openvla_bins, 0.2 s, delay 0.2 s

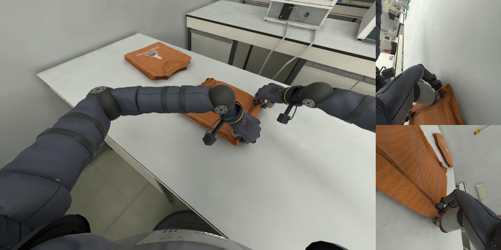R 314 -88 622, 16 28 95, -70 -65 31, 3, tips 14 35 124, 22 55 124, 1 52 126, -13 49 122, -27 51 109. L 189 48 519, 12 28 95, -87 -43 23, 1, tips 13 -36 125, 20 -53 126, 5 -53 127, -13 -48 122, -28 -49 109. Base. Head 5 52. Camera 457, 0 -62 -79

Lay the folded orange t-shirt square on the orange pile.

127 125 125 128 128 128 0 128 128 128 128 128 128 128 128 128 128 128 128 128 128 128 128 125 125 127 128 128 0 128 128 128 128 128 128 128 128 128 128 128 128 128 128 128 128 128 128 128 128
